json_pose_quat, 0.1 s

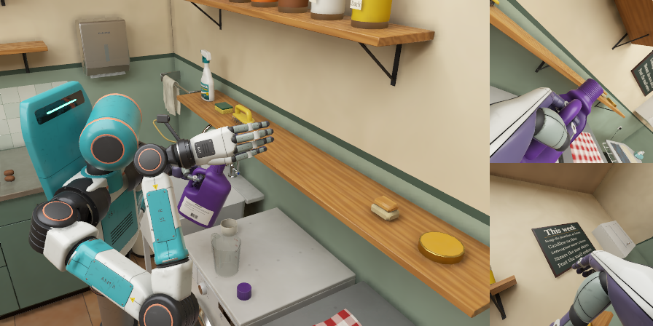R 435 -12 841, 52 85 -8, 79 -44 43, 93, tips 15 -10 122, 21 103 119, 4 105 123, -13 105 119, -28 101 98. L 121 457 424, 70 -70 -16, -71 -71 3, 0, tips 16 -51 114, 24 -51 119, 6 -36 106, -10 -33 98, -19 -37 97. Camera 665 -872 1202, -24 86 -44, 96 27 0
{"right": {"position": [0.435, -0.012, 0.841], "rotation": [0.195, -0.546, -0.493, -0.649], "gripper": 0.093, "thumb": [0.015, -0.010, 0.122], "index": [0.021, 0.103, 0.119], "middle": [0.004, 0.105, 0.123], "ring": [-0.013, 0.105, 0.119], "little": [-0.028, 0.101, 0.098]}, "left": {"position": [0.121, 0.457, 0.424], "rotation": [0.257, 0.707, -0.283, 0.595], "gripper": 0.000, "thumb": [0.016, -0.051, 0.114], "index": [0.024, -0.051, 0.119], "middle": [0.006, -0.036, 0.106], "ring": [-0.010, -0.033, 0.098], "little": [-0.019, -0.037, 0.097]}}

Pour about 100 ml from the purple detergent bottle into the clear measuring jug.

{"right": {"position": [0.435, -0.014, 0.842]}, "left": {"position": [0.098, 0.448, 0.380], "rotation": [0.250, 0.732, -0.262, 0.577], "thumb": [0.015, -0.063, 0.108], "index": [0.021, -0.040, 0.113], "middle": [0.010, -0.027, 0.093], "ring": [-0.010, -0.034, 0.100], "little": [-0.016, -0.034, 0.095]}}
